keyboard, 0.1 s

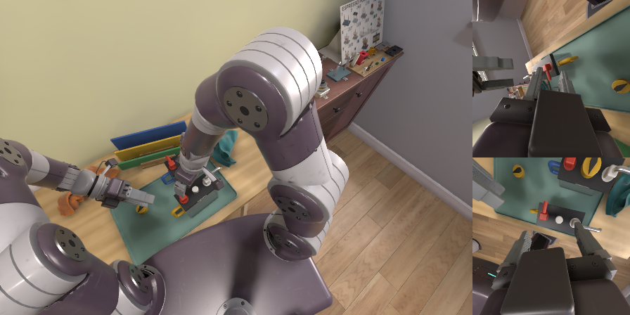R -148 590 280, -27 96 6, 45 7 89, 89. L -282 626 226, 73 68 -4, -68 74 5, 35. Base. Camera 1754, 0 85 53, 100 0 0

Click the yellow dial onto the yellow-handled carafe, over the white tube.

R> a20 f10 s1 e2 l1 x30 L> a5 r1 s4 k2 q3 z40
